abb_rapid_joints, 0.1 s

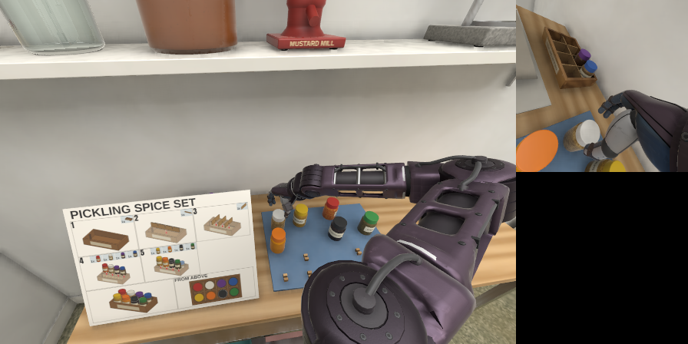R joints 79 110 -102 124 54 -39 44, 328 -439 115, -1 0 -100, 97 -22 -1, 53, tips 12 6 105, 20 72 105, 6 72 105, -8 34 55, -18 33 50. Torso joints 649. Base. Head -50 38. Camera 105 -69 602, 51 -60 -62, -76 -64 0
MoveAbsJ [78.8,110.2,-101.5,123.6,54.5,-39.3,43.6], vmax, fine, tool0;
g_MoveTo 52.7;
Set_thumb [12.5,6.5,104.5];
Set_index [19.8,71.9,105.4];
Set_middle [5.6,71.7,105.4];
Set_ring [-8.4,34.3,55.3];
Set_little [-18.4,33.0,49.7];
Set_torso [648.6];
Set_base [0.0,0.0,0.0];
Set_head [-49.9,38.3];

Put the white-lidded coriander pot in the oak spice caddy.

MoveAbsJ [78.8,109.4,-103.2,122.9,52.6,-38.0,45.0], vmax, fine, tool0;
g_MoveTo 46.0;
Set_thumb [12.5,11.5,104.5];
Set_index [19.8,66.9,105.4];
Set_middle [5.6,66.7,105.4];
Set_ring [-8.5,34.3,54.7];
Set_little [-18.1,33.0,49.6];
Set_base [0.2,0.0,0.0];
